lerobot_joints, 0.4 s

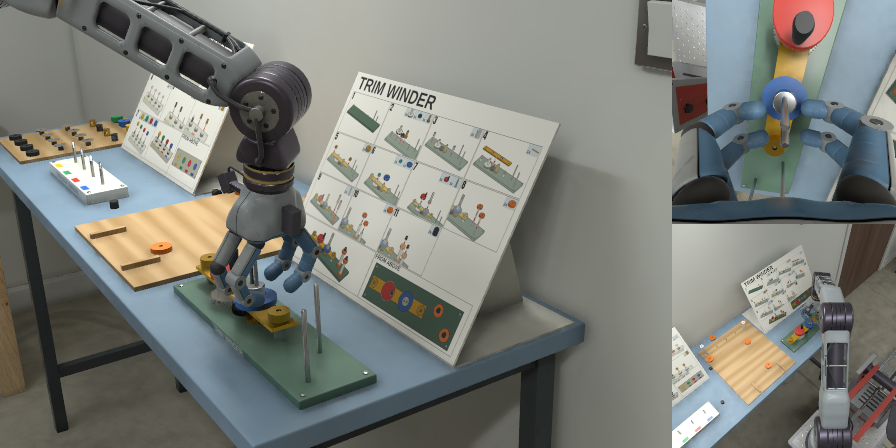R joints 134 40 81 6 68 -60, -99 -453 877, 16 3 -99, 22 -97 0, 34, tips 18 -25 131, 18 25 131, -18 26 131, -18 -25 131. Torso joints 300. Base. Camera -1006 -37 1335, 81 -47 -35, -51 -86 -4
{"j1.pos": 134.4, "j2.pos": 39.8, "j3.pos": 80.6, "j4.pos": 5.6, "j5.pos": 67.6, "j6.pos": -59.8, "grip.pos": 27, "thumb_x.pos": 18.3, "thumb_y.pos": -25.2, "thumb_z.pos": 130.7, "index_x.pos": 18.4, "index_y.pos": 24.9, "index_z.pos": 131.0, "middle_x.pos": -18.4, "middle_y.pos": 25.6, "middle_z.pos": 130.9, "ring_x.pos": -18.4, "ring_y.pos": -25.3, "ring_z.pos": 130.6, "t1.pos": 299.8, "forward.pos": 0.0, "left.pos": 0.0, "turn_left.pos": 0.0}

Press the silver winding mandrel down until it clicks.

{"j1.pos": 134.3, "j2.pos": 40.0, "j3.pos": 81.7, "j4.pos": 5.7, "j5.pos": 66.3, "j6.pos": -59.8, "grip.pos": 27, "thumb_x.pos": 18.3, "thumb_y.pos": -25.1, "thumb_z.pos": 130.7, "index_x.pos": 18.4, "index_y.pos": 24.8, "index_z.pos": 131.0, "middle_x.pos": -18.4, "middle_y.pos": 25.4, "middle_z.pos": 130.9, "ring_x.pos": -18.4, "ring_y.pos": -25.1, "ring_z.pos": 130.6, "t1.pos": 299.8, "forward.pos": 0.0, "left.pos": 0.1, "turn_left.pos": 0.0}
